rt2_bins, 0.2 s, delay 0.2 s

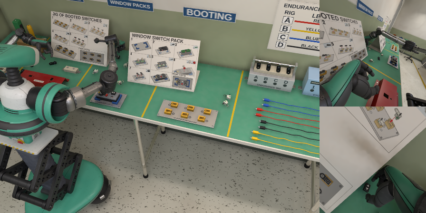R 741 -185 41, 0 -1 -100, 97 23 0, 24, tips 15 19 124, 15 74 125, 6 43 74, -10 40 66, -21 39 60. L 483 155 144, -58 -58 -57, -70 71 -1, 17, tips 15 -24 124, 15 -69 125, 6 -43 74, -10 -40 66, -21 -39 60. Base. Camera -659 -1075 1338, 61 27 -75, 34 -94 -6

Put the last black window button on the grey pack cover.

0 127 129 121 128 128 127 190 128 128 128 128 128 128 128 128 128 128 128 128 128 128 128 128 128 128 128 128 128 210 128 128 128 128 128 128 128 128 128 128 128 128 128 128 128 128 128 128
